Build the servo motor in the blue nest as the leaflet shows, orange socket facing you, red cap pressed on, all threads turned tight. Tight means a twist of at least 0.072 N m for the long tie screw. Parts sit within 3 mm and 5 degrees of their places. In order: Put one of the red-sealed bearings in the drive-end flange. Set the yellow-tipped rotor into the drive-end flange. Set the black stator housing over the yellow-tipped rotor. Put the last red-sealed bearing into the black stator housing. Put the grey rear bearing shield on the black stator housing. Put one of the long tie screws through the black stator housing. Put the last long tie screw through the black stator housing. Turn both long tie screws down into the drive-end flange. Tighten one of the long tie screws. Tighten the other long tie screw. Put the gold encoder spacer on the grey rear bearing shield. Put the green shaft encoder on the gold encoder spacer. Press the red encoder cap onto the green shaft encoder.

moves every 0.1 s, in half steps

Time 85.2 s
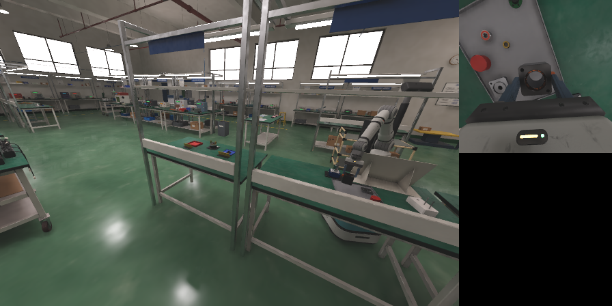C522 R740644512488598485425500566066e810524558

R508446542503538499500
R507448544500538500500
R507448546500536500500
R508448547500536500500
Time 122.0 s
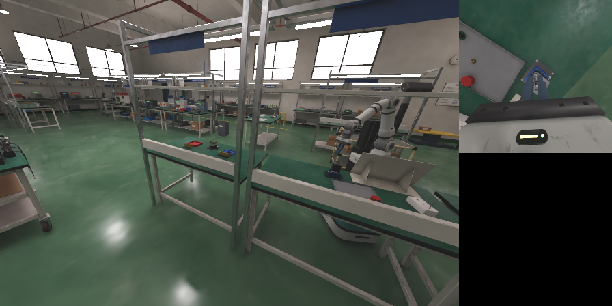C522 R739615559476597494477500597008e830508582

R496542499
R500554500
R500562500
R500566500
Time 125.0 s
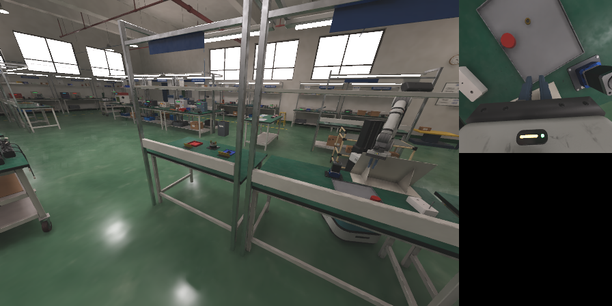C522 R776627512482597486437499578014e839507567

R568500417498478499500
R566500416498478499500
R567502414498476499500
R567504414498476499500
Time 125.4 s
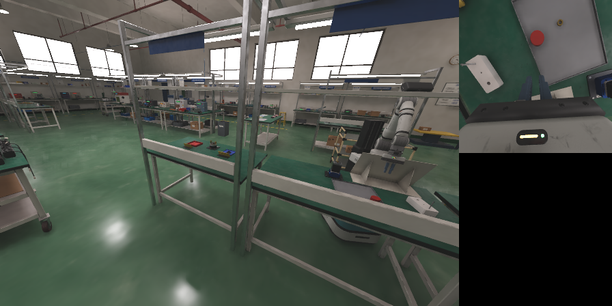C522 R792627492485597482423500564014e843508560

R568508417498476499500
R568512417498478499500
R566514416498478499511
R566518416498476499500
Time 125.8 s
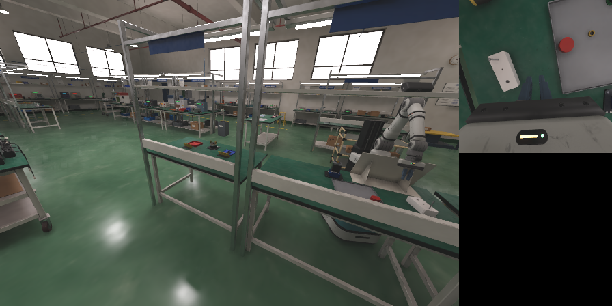C522 R805629476487597480415500552014e845511551

R566518418498476499500
R567518418498478499500
R565518420498478499500
R562518423498478499500
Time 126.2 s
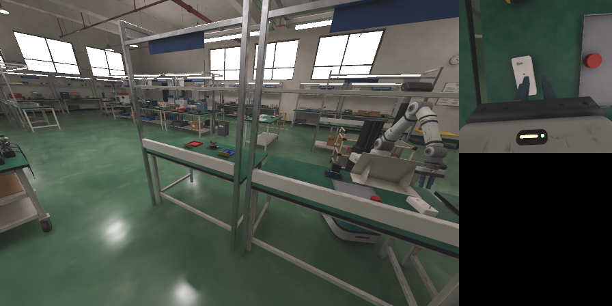C522 R821634456491597477406500535025e848516540

R550520434498482499500
R536524451498486499500
R520524469498490499500
R509522484500494500500
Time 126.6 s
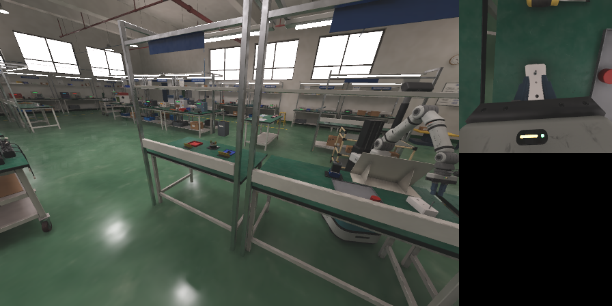C522 R828639447494597476404500527025e850521531

R502514492
hold
hold
hold
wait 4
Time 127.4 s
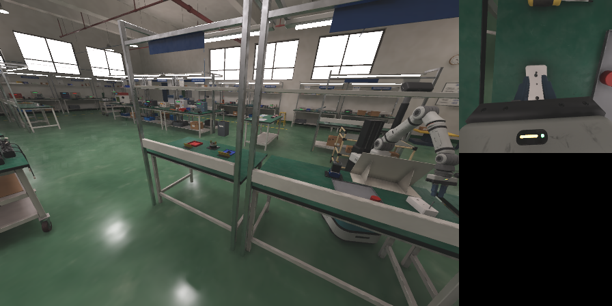C522 R828641446494597476403500526025e850522530

R499516497
R497532495
R497540491
R499536491
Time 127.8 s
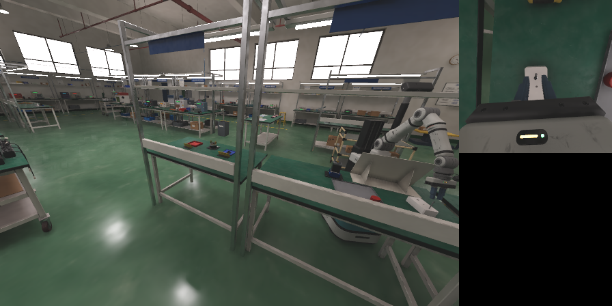C522 R828646445494597476403500526025e849525526

R500526494
R499516497
R499506497
hold
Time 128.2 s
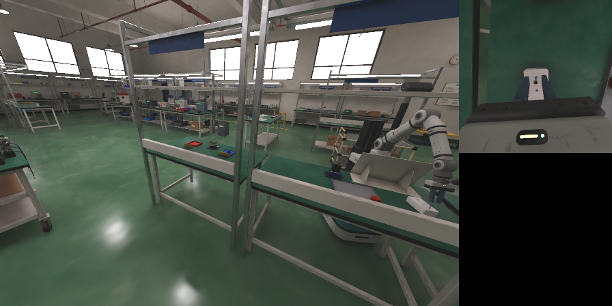C522 R828650444494597476403500526025e848528524

hold
hold
R499500502499500502475
hold
hold
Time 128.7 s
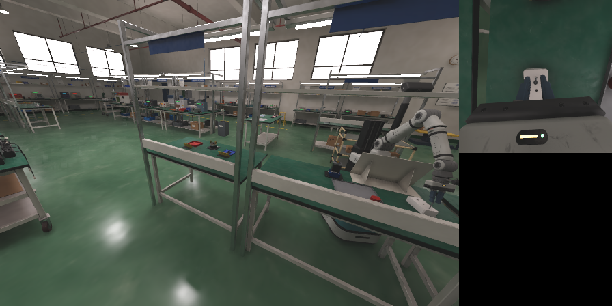C522 R827650444493597476403500526021e848528524

hold
hold
hold
R500486500
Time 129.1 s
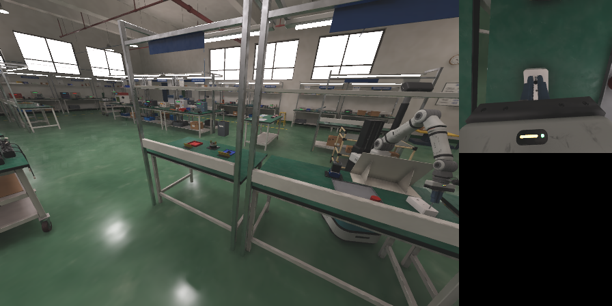C522 R827650444493597476403499526008e848528524

R500464500
R498438506
R494422513501502498500
R479426535501510498500
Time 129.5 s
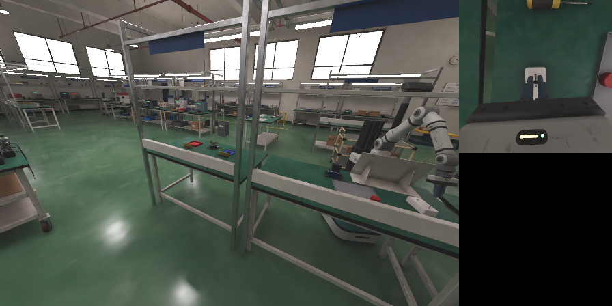C522 R827639445493597476403500526008e850522530

R461446565500518500500
R448462586500522500500
R444466593503524499500
R444468593503524499500
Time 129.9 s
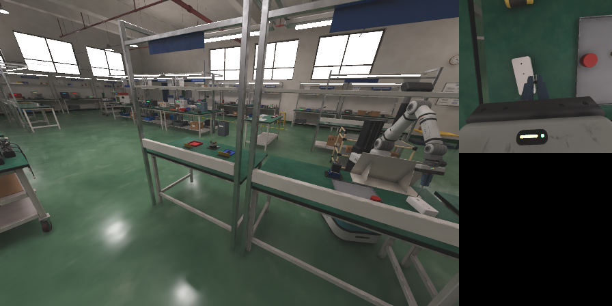C522 R817629462490597477409501540008e848513544

R444468591502524501500
R444470593502524501500
R444472593502526501500
R444472593502526501500
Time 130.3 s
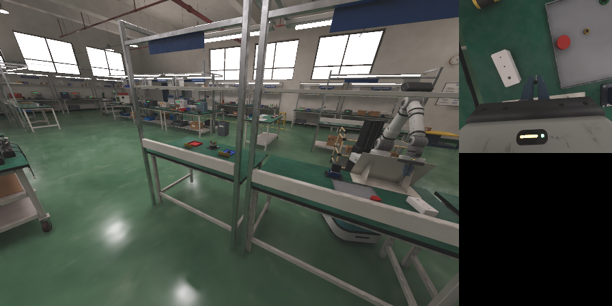C522 R805622482487597479417501556008e848507559

R443472595502524501500
R443474595500524500500
R444478593500524500500
R444480593502526501500
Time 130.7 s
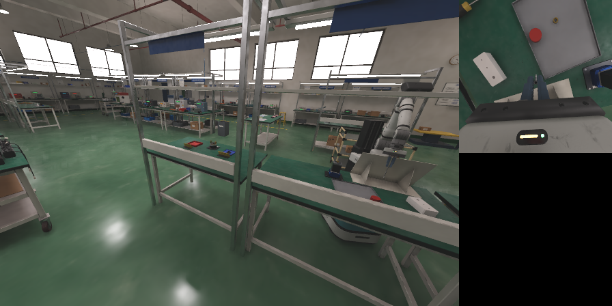C522 R793616502483597482429501570008e850504571

R441480595502526501500
R440482597502524501500
R440486597502524501500
R441490595501524503500
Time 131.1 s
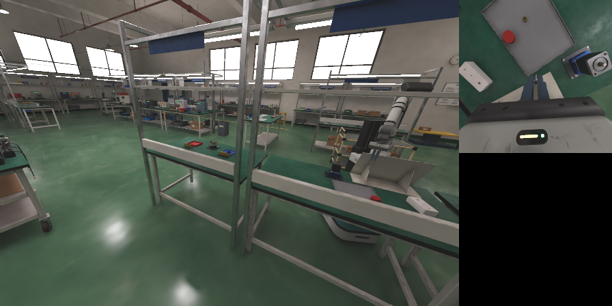C522 R780613523481597486443501582008e852502579

R441494595501524503500
R440496597500524500500
R440498599500526500500
R441500595502524501500
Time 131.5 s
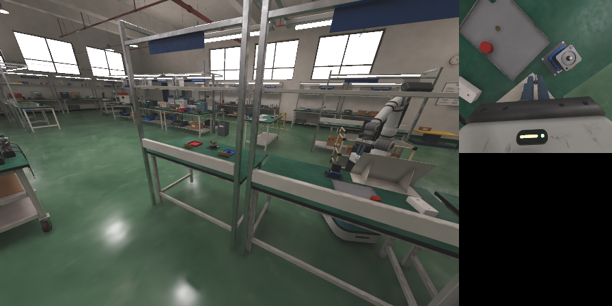C522 R768612543478597489459501591008e851502583

R443500589501522503500
R448502578501520503500
R458504567502518501500
R471508545502512501500
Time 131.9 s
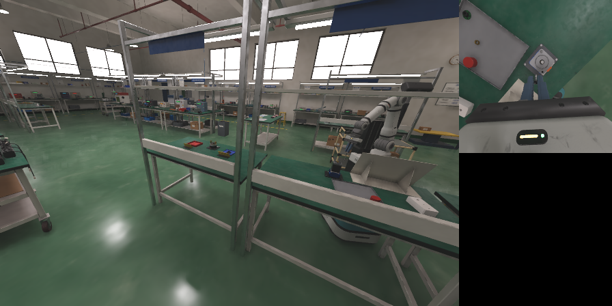C522 R757612561476597493473501596008e846502585

R484512524502508501500
R493510508
R497506501
hold
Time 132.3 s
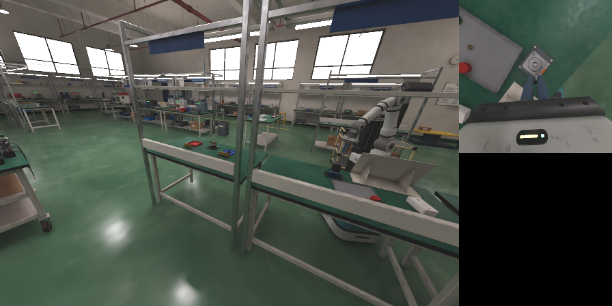C522 R755614564476597494476500597008e844503585

hold
hold
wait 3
R500510500
R500524500
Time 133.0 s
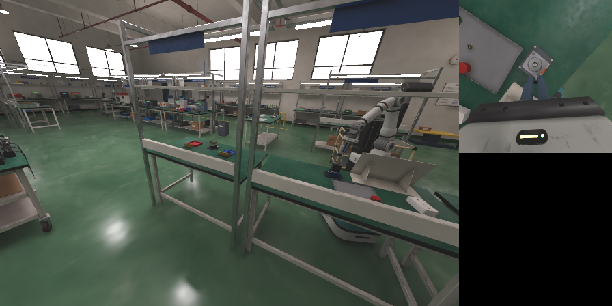C522 R755616564476597494476500597008e843503585

R500540500
R500552500
R500562500
R498566499499500502500
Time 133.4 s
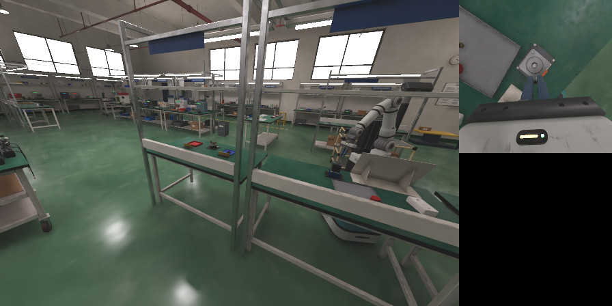C522 R755628564476597494476500597008e836505583

R500562500
R500552500
R500536500
R500522500
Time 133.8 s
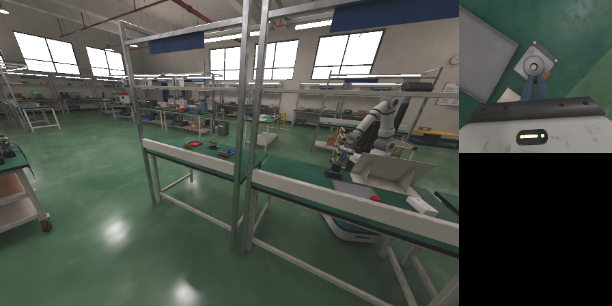C522 R755638564475597494476500597008e828508581

hold
R500502500
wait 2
R498500499500500500510
R498500499500500500506
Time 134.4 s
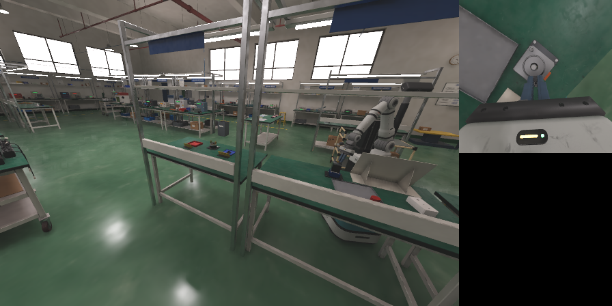C522 R755638564475597494476500597010e827509581

hold
hold
R500490500500504500500
R499472502499508497500
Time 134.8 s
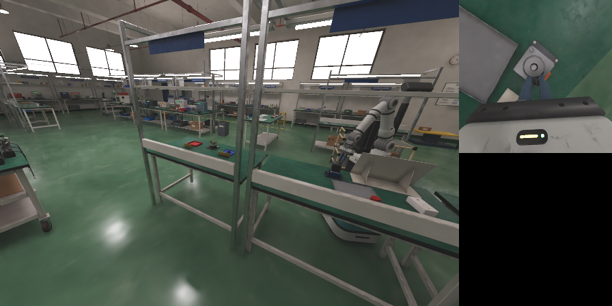C522 R755638564475597494477500597014e828508581

R497466501499516496500
R496474501498526493500
R492486498499534491500
R492494498499536491500
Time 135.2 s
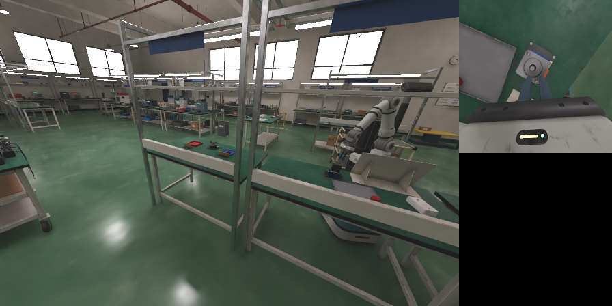C522 R754632564479598497495502600014e830507581

R492498500500536492500
R494498500500536494500
R492500498498538493500
R494500498498538493500
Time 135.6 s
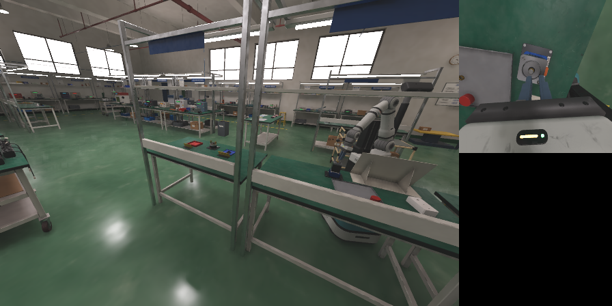C522 R752632563484599502523502597014e827509580

R492500500498536493500
R492500498497536495500
R492502498495536494500
R494502498495536494500
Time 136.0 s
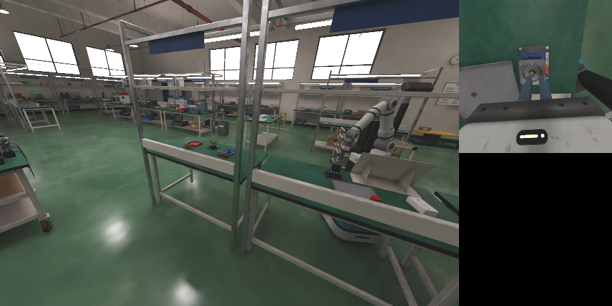C522 R751632563490599503548502588014e824510579

R492502498495538494540
R493502496496538492540
R493504496495536494540
R494504498495536494540
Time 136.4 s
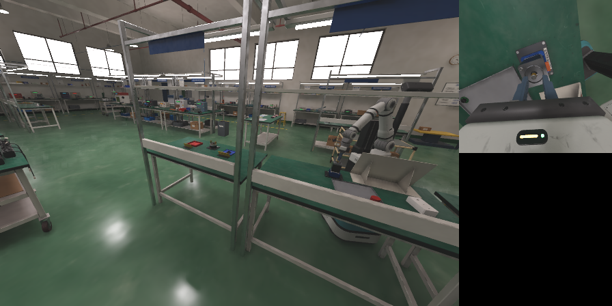C522 R749632562495600503568502573029e821512579

R494504498495534494540
R494504498495532494540
R497506497497528495537
R499504497499520497500
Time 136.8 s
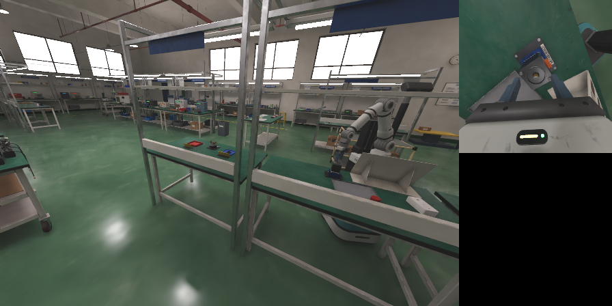C522 R748633562499600500584501554065e818513579

R501504498498510499500
R500502500
hold
hold
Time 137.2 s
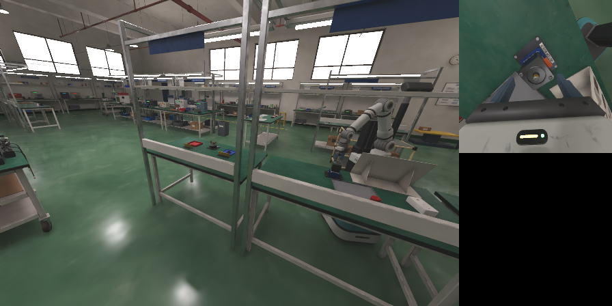C522 R748634562500600500588501548088e817514579

hold
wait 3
R500512500500500500496
R502524501
R502526501
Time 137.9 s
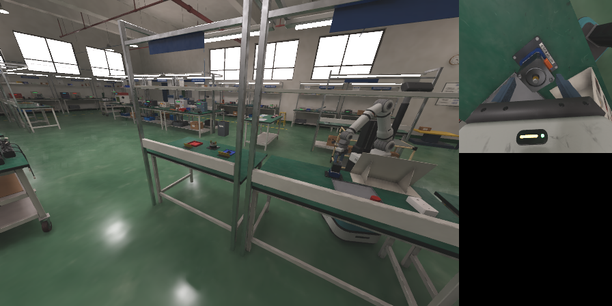C522 R748638562500600500588500548084e816515578

R499518502500504500484
R499508502500526500500
R500502500500548500500
R500502500500562500500
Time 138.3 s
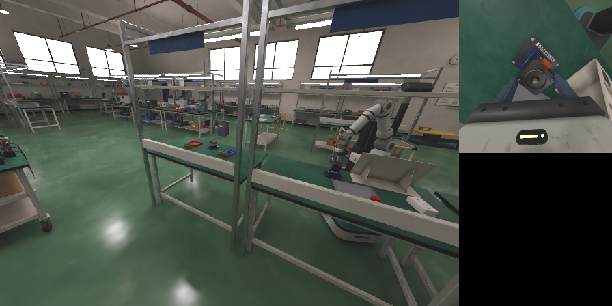C522 R749639562500600500596500527078e815515578

R500502500500562500500
R500502500500540500500
R498500499500510500510
R498500499500476500507
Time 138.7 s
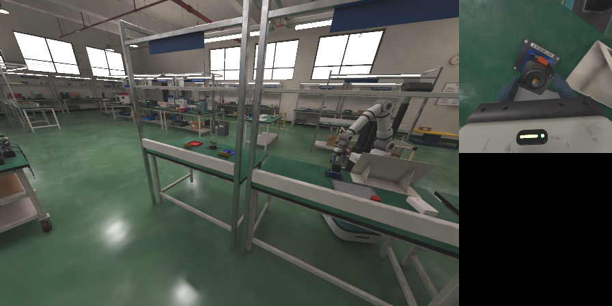C522 R749639562500600500600500507076e815515578

R499500497500452500500
R498500499500438500500
R500500500500440500500
R502500501500464500500
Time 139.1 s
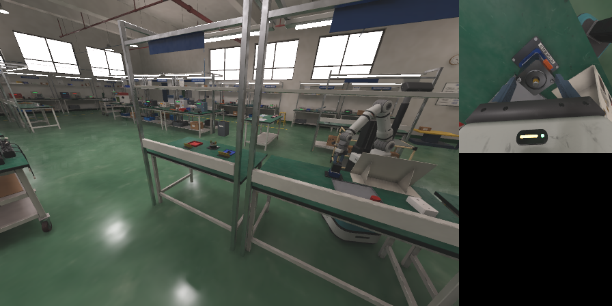C522 R748639562500600500589500546083e815515578

R500500500500492500486
R500500500500524500500
R500500500500548500500
R500500500500560500500
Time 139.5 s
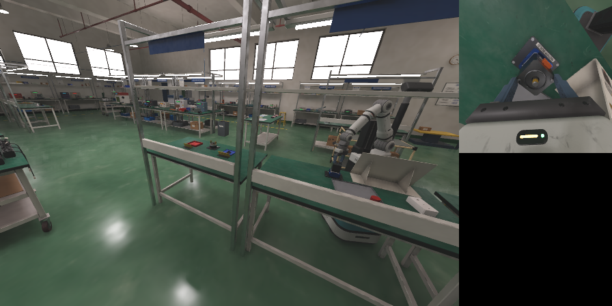C522 R749639562500600500596500527077e815515578

R500500500500560500500
R500500500500540500500
R498498499500512500510
R498498499500476500507
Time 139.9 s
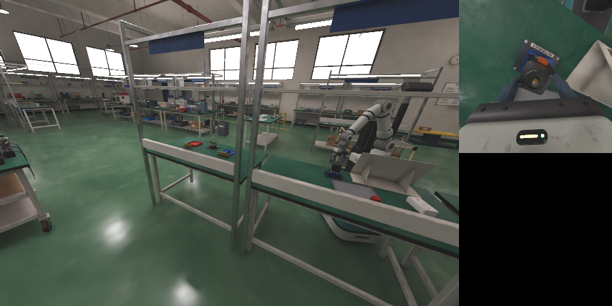C522 R748639562500600500600500507078e815515578

R498498499500450500500
R500500500500440500500
R502500501500442500500
R502500501500464500500
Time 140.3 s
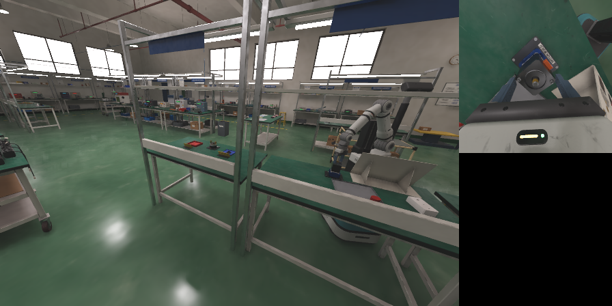C522 R749639562500600500589500546083e815515578

R500500500500492500486
R500500500500524500500
R500500500500548500500
R500500500500562500500
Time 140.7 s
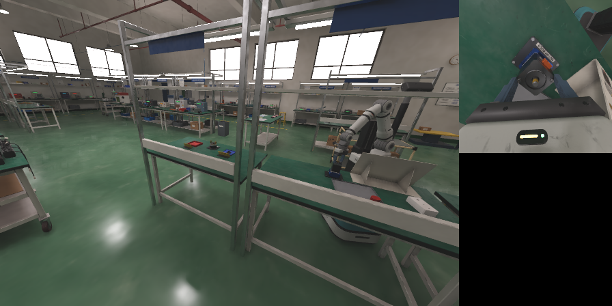C522 R749639562500600500596500527078e815515578

R500500500500562500500
R500500500498540499500
R498500499498510499510
R498500499500476500507
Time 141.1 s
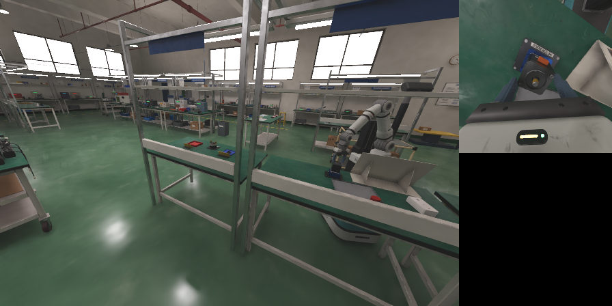C522 R748639562500600499600500507082e815515578

R500500500502452501500
R500500500500440500500
R500498500500442500500
R500500500500464500500
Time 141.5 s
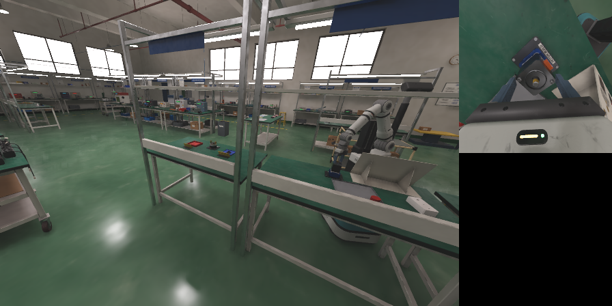C522 R748639562500600500589500546083e815515578

R500500500500490500486
R500500500500522500500
R500500500500550500500
R500500500500564500500
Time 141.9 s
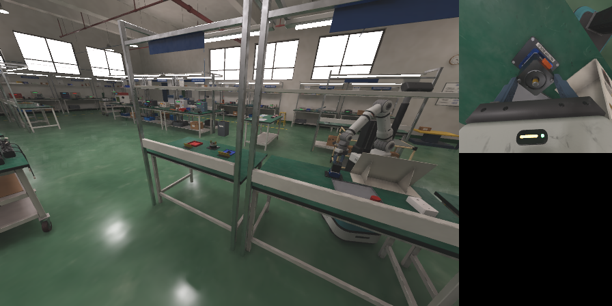C522 R749639562500600500596500527078e815515578

R500498500500562500500
R500498500500540500500
R498498499500510500510
R498498499500476500507
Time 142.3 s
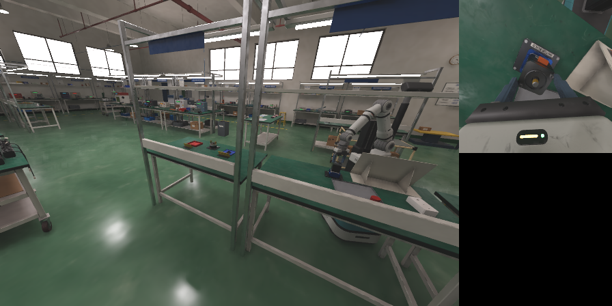C522 R748639562500600500600500507078e815515578

R500498500500452500500
R500500500500440500500
R500500500500442500500
R500500500500464500500
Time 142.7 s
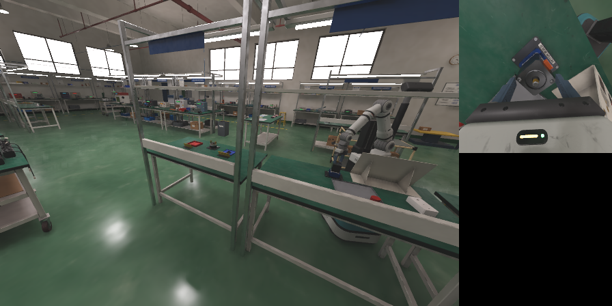C522 R748639562500600500589500546083e815515578

R500500500500490500486
R500500500500524500500
R500500500500550500500
R500500500500562500500
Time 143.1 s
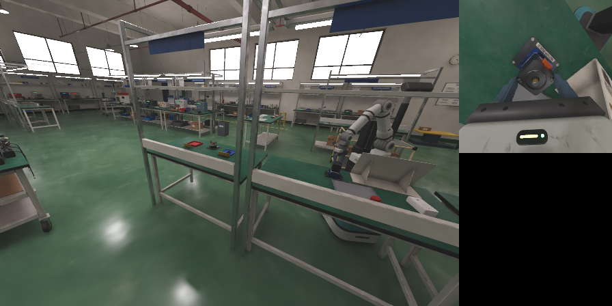C522 R749639562500600500596500527078e815515578

R500500500500560500500
R501500498500540500500
hold
R498500499
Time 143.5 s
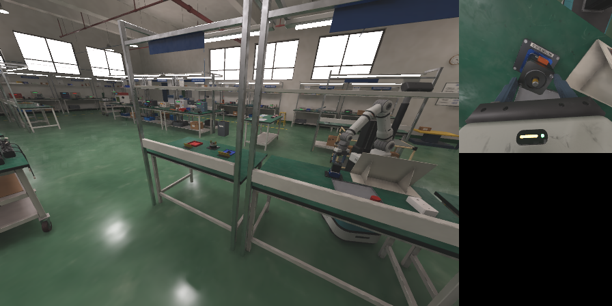C522 R749639562500600500600500503076e815515578

hold
hold
R500500500500500500504
R500500500500488500510
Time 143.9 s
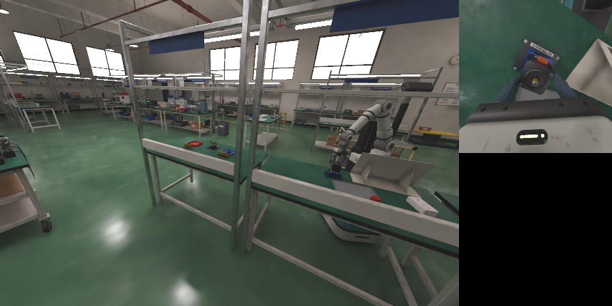C522 R749639562500600500600500503075e815515578

R500500500500462500508
R499500502500444500500
R500500500500438500500
R500500500500450500500
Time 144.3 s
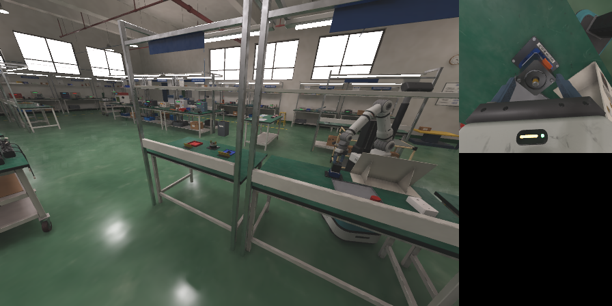C522 R749639562500600500591500542085e815515578

R500500500500474500500
R500498500500504500484
R500498500500536500500
R500500500500554500500
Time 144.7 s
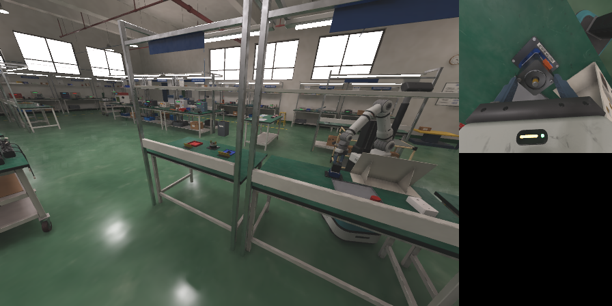C522 R749639562500600500593500538077e815515578

R500500500500562500500
R500500500500554500500
R500500500500530500500
R498498499500498500510
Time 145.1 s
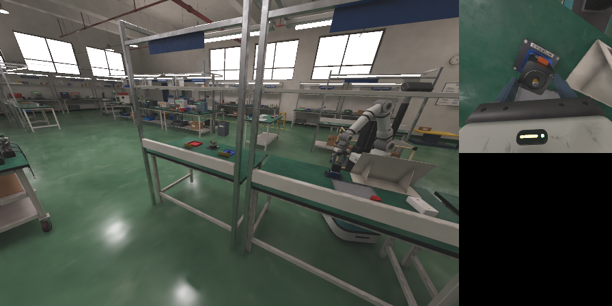C522 R749639562500600500600500504076e815515578

R498498499500464500507
R500500500500444500500
R500500500500436500500
R500500500500448500500
